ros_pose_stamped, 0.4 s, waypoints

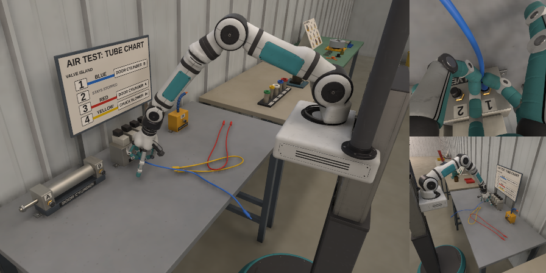R 724 161 46, 36 4 -93, 88 32 36, 1, tips 0 -5 133, 89 -29 145, 10 9 133, -7 2 133, -94 -31 144. Base. Camera -2 1024 771, 38 -78 -49, -89 -45 3
pose: {position: {x: 0.7245, y: 0.1614, z: 0.0458}, orientation: {x: 0.571, y: 0.799, z: 0.125, w: 0.137}}
gripper: {position: 0.0010}
thumb: {thumb_x: 0.0000, thumb_y: -0.0049, thumb_z: 0.1328}
index: {index_x: 0.0891, index_y: -0.0286, index_z: 0.1451}
middle: {middle_x: 0.0101, middle_y: 0.0092, middle_z: 0.1331}
ring: {ring_x: -0.0067, ring_y: 0.0018, ring_z: 0.1332}
little: {little_x: -0.0942, little_y: -0.0311, little_z: 0.1436}
base: {forward: 0.0000, left: 0.0000, turn_left: 0.000}

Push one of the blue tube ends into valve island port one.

pose: {position: {x: 0.7210, y: 0.1619, z: 0.0448}, orientation: {x: 0.573, y: 0.798, z: 0.126, w: 0.138}}
gripper: {position: 0.0056}
thumb: {thumb_x: 0.0000, thumb_y: 0.0137, thumb_z: 0.1143}
index: {index_x: 0.0882, index_y: -0.0287, index_z: 0.1453}
middle: {middle_x: -0.0025, middle_y: -0.0031, middle_z: 0.1177}
ring: {ring_x: 0.0083, ring_y: -0.0113, ring_z: 0.1168}
little: {little_x: -0.0988, little_y: -0.0323, little_z: 0.1400}
base: {forward: 0.0001, left: 0.0000, turn_left: 0.000}
